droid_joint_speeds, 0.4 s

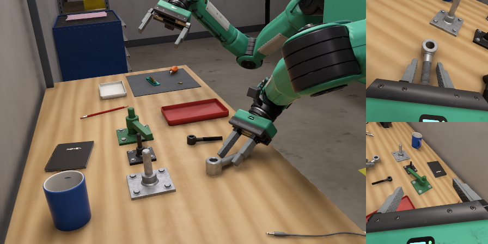R joints 7 54 27 119 -91 78 -46, 532 -429 264, 68 54 -50, 73 -57 39, 110. L joints 87 -3 -120 111 37 -103 -42, 501 -47 23, 79 20 -57, 25 -97 1, 42. Torso joints 644. Camera 881 685 480, -31 -86 -40, -93 37 -7

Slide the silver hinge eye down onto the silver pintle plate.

[0.00, 0.00, 0.00, 0.00, 0.00, 0.00, 0.00, 0.00, -0.02, 0.01, -0.02, -0.02, -0.02, 0.03, 0.00, 0.62, 0.000]
